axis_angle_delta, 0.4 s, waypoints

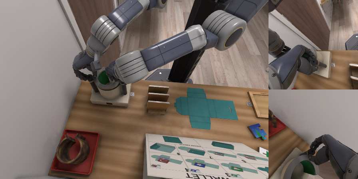R 616 -124 169, 0 0 -100, 73 -69 0, 22, tips 15 28 124, 24 65 125, 6 65 125, -10 42 59, -22 41 54. L 521 -11 169, 0 0 -100, 23 97 0, 23, tips 15 -29 124, 21 -66 126, 4 -67 125, -12 -61 122, -27 -63 109. Base. Camera 706 260 640, -34 -37 -86, -72 70 -2

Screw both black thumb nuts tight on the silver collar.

right position: 0.1 0.0 0.0; rotation: 0.00 0.00 1.00 29.1; gripper: 2.8; thumb: -0.1 -0.4 0.0; index: 0.0 0.2 0.0; middle: 0.0 0.4 0.0; ring: 0.0 0.0 0.0; little: 0.0 0.0 -0.1
left position: 0.0 0.0 -0.1; rotation: 0.02 0.02 1.00 29.1; gripper: 2.9; thumb: 0.0 0.3 0.0; index: 0.0 -0.4 0.0; middle: 0.0 -0.4 0.0; ring: 0.0 -0.4 0.0; little: 0.0 -0.4 0.0
base: 0.0 0.0 0.0
